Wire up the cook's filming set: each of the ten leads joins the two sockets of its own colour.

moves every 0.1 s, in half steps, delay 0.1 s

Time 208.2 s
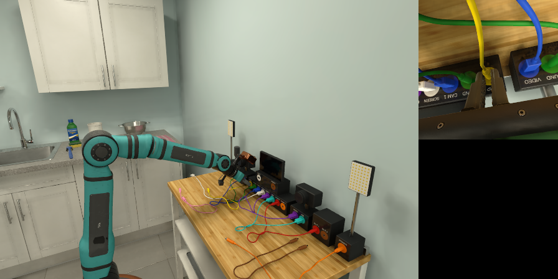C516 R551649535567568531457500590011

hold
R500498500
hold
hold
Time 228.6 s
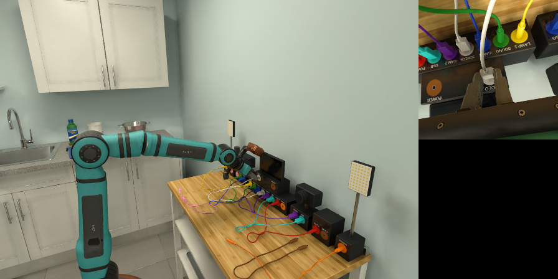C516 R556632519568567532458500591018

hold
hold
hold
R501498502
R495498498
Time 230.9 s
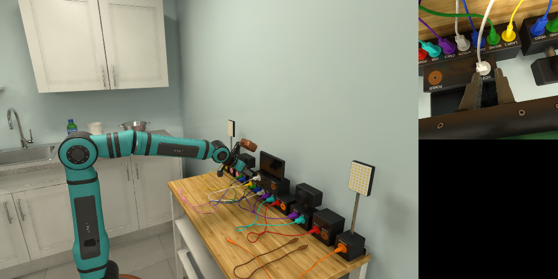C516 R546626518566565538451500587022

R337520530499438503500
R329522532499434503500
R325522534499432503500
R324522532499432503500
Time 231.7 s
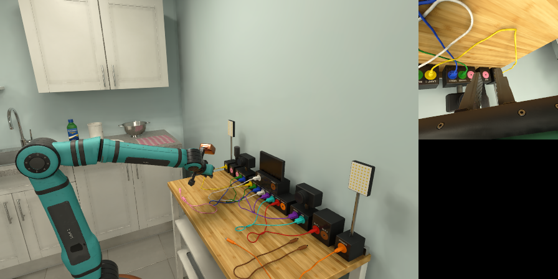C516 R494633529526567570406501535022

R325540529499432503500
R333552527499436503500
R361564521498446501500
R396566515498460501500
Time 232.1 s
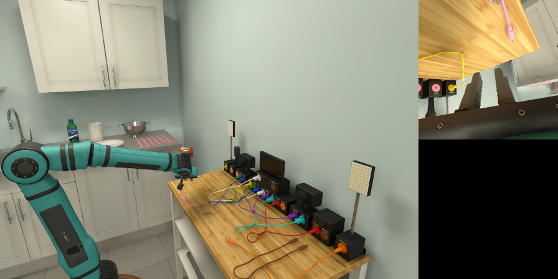C516 R466640535500567574400501499022

R437552508499476503500
R470536503499488503500
hold
hold
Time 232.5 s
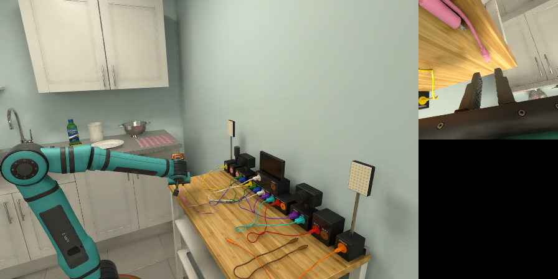C516 R456648537490568573401500486022

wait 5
R499498498
hold
hold
R495500513
R493502528500498500500
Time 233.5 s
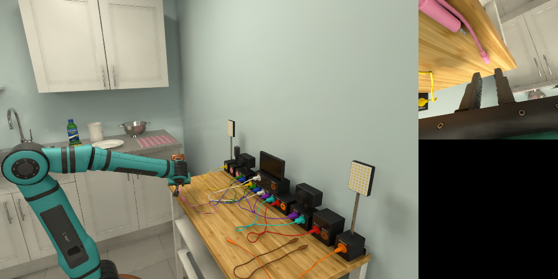C516 R456649537489568573401500485022

R491508540
R490512545
R491520540499498498500
R492526530
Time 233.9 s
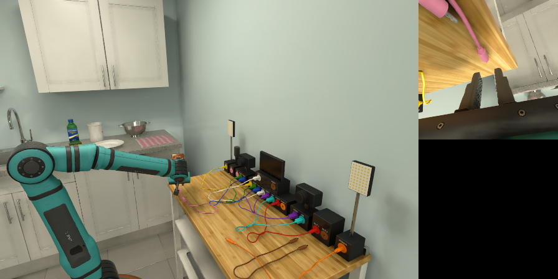C516 R455650543488568572401500484022

R493530519
R496528511
R498520505
R498512501
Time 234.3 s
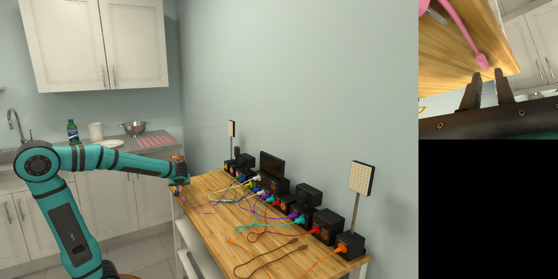C516 R455655546488568572401500484022

R499504494
R500500487
R504498476
R506498466
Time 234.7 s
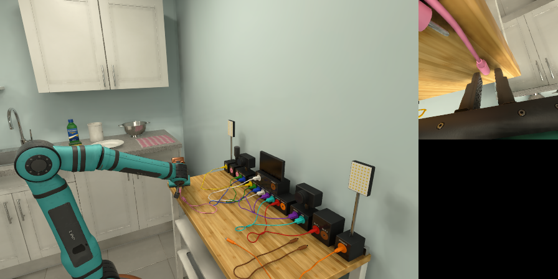C516 R455656545488568572401500484022

R506498462
R505498464
R502498472
R502498481
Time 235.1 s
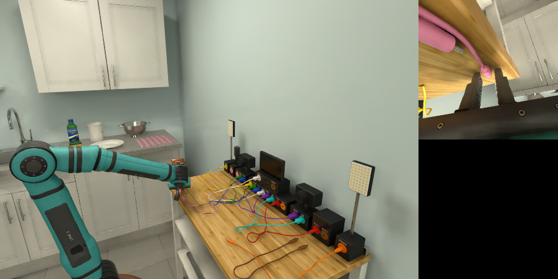C516 R456656540488568572401500484022

hold
hold
hold
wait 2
R498498501500500500478
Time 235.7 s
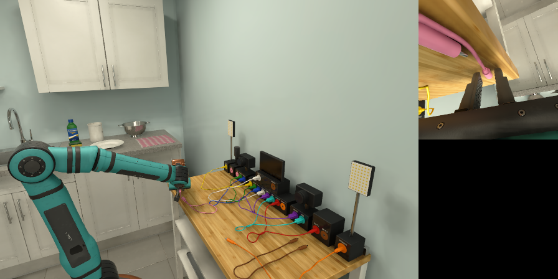C516 R456656538488568572401500484022

hold
hold
hold
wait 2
R512496506500510500500
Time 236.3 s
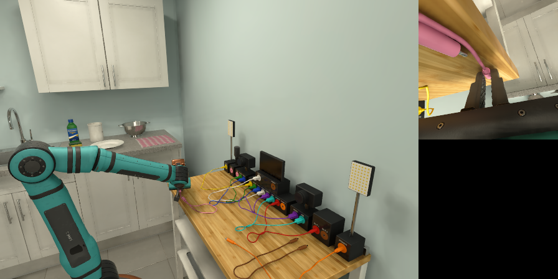C516 R456656539488568572401500484011

R524496513500522500500
R548494526500542500500
R568492534500558500500
R586486536500574500500
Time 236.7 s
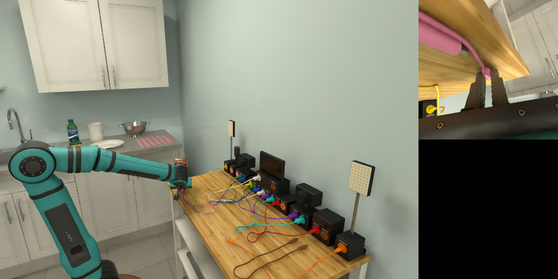C516 R461656541498569573400500497011

R597482531499582498500
R596476524501580497500
R592474520501572497500
R587470520501564497500
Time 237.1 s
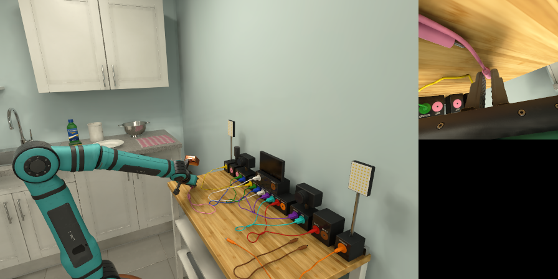C516 R476654546528569566408499539011

R586468523499556498500
R587466524499554498500
R588464526499552498500
R589466528499550498500
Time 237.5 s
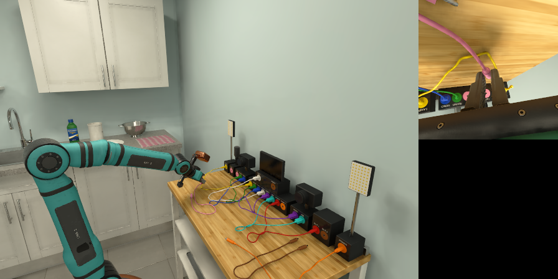C516 R490650549547570554425500566011

R593468531499546498500
R598476533501542497500
R599488534501536497500
R599498539501528497500
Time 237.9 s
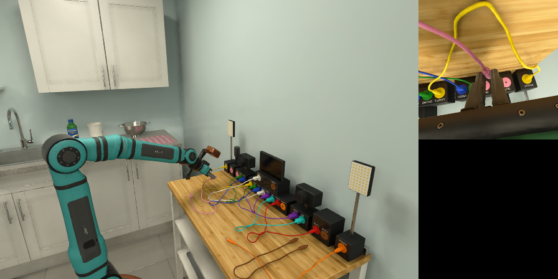C516 R505645554559570540444500583011

R598506542501522497500
R596508542501518497500
R586512540502514499500
R575512535
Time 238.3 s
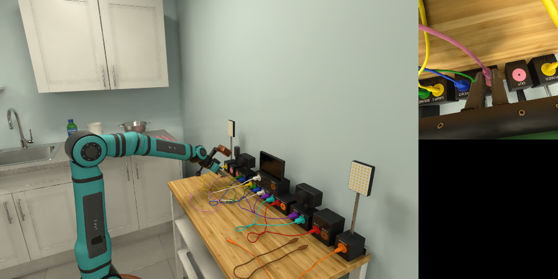C516 R521647560564569532455500589011

R553510523
R534506515
hold
R505498502
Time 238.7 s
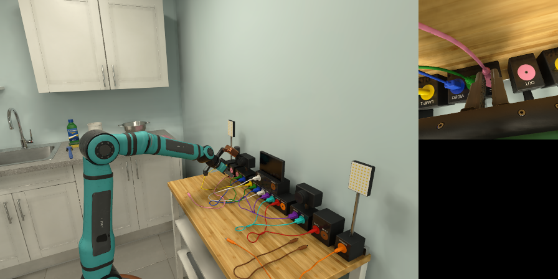C516 R530649564565569531457500590011

hold
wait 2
R503496501499502498500
R506496504
R512496507
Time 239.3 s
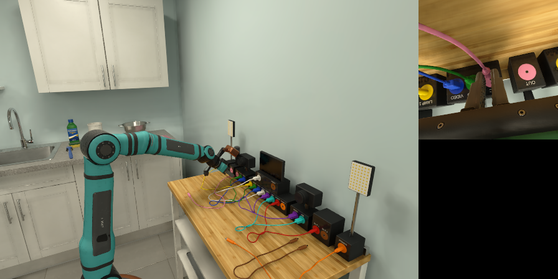C516 R531649564565569531457500590011

R518496509
R522496509
R522496509
R523498511
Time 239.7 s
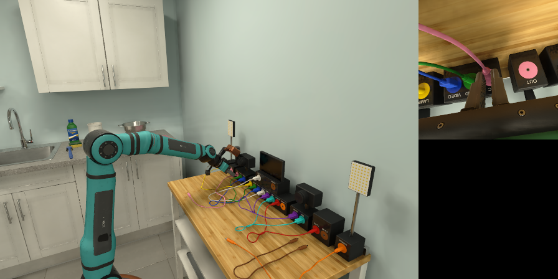C516 R533648566566569530458500591011

R523498511
R520498508
hold
hold
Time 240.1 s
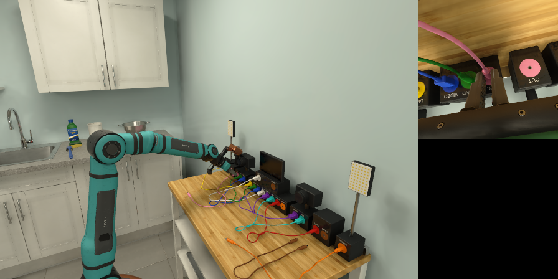C516 R536648567565570530458501591011

R503498501
R496498497
R494498496
hold
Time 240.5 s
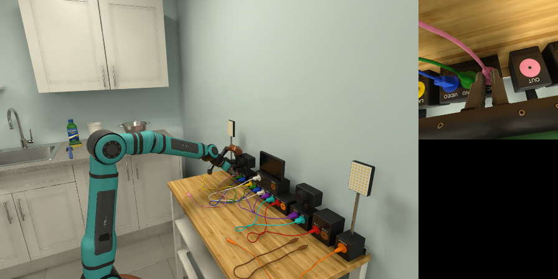C516 R536648567565570530458500591011

hold
hold
R497498499500500500510
R499498498500500500508
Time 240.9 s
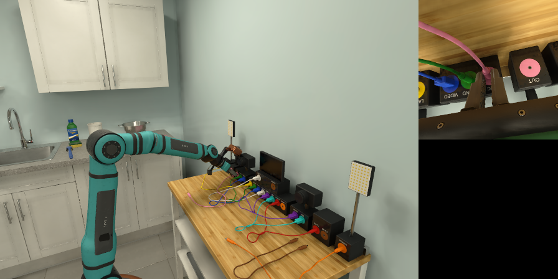C516 R536648567566569530458500591011

hold
hold
hold
hold
R491482495496500506500
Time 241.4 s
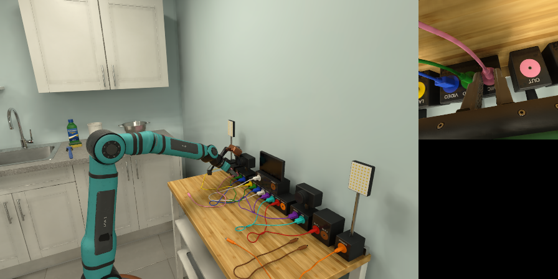C516 R536649567566569530458500591019

R482468491494500512500
R473450486491500518500
R467444483492498520503
R456454474492486515500
